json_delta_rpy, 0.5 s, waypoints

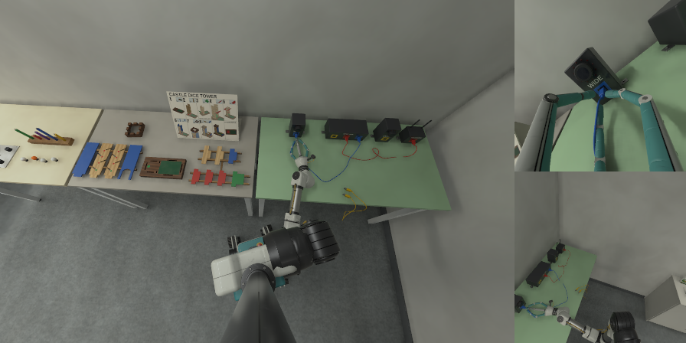R 617 -453 51, 97 -20 -11, -17 -29 -94, 24, tips 0 -18 199, 15 9 200, -17 9 200. Base. Camera 45 -24 1099, 38 -11 -92, -28 -96 0

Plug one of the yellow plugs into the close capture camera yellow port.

{"arm": {"position": {"x": -29.4, "y": 6.4, "z": 14.0}, "rotation": {"roll": -22.5, "pitch": 9.2, "yaw": 1.6}, "thumb": {"thumb_x": 0.0, "thumb_y": -0.8, "thumb_z": 0.1}, "index": {"index_x": 0.1, "index_y": 0.0, "index_z": 0.0}, "middle": {"middle_x": 1.2, "middle_y": 0.2, "middle_z": 0.1}}, "base": {"forward": 0.1, "left": -0.3, "turn_left": 0.0}}
